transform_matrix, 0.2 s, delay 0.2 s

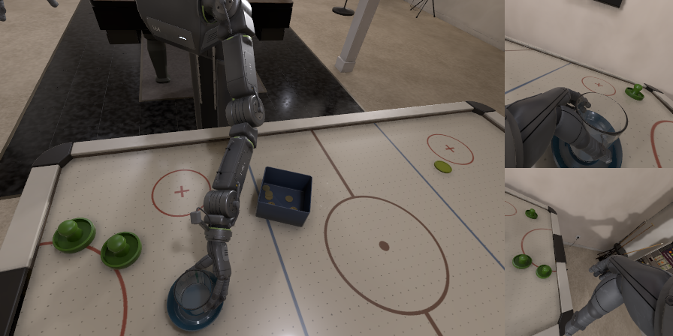R 516 34 476, 0 0 -100, 100 0 0, 81, tips 13 -10 103, 18 89 104, 3 90 105, -11 90 102, -24 88 86. L 680 524 64, 81 -22 -54, -26 -97 1, 72, tips 13 6 105, 18 -79 105, 4 -79 106, -11 -76 103, -23 -73 92. Camera 776 662 666, -60 -27 -75, -50 86 9
right matrix: -0.001 1.000 -0.002 0.516 1.000 0.001 -0.002 0.034 -0.002 -0.002 -1.000 0.476; gripper: 0.081; thumb: 0.013 -0.010 0.103; index: 0.018 0.089 0.104; middle: 0.003 0.090 0.105; ring: -0.011 0.090 0.102; little: -0.024 0.088 0.086
left matrix: 0.524 -0.258 0.812 0.680 -0.130 -0.966 -0.223 0.524 0.842 0.011 -0.539 0.064; gripper: 0.072; thumb: 0.013 0.006 0.105; index: 0.018 -0.079 0.105; middle: 0.004 -0.079 0.106; ring: -0.011 -0.076 0.103; little: -0.023 -0.073 0.092

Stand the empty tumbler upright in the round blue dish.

right matrix: 0.000 1.000 -0.001 0.516 1.000 0.000 -0.002 0.034 -0.002 -0.001 -1.000 0.476
left matrix: 0.527 -0.257 0.810 0.676 -0.125 -0.966 -0.225 0.526 0.841 0.017 -0.541 0.064; gripper: 0.078; thumb: 0.013 0.010 0.104; index: 0.019 -0.085 0.105; middle: 0.004 -0.084 0.106; ring: -0.011 -0.082 0.103; little: -0.023 -0.079 0.090
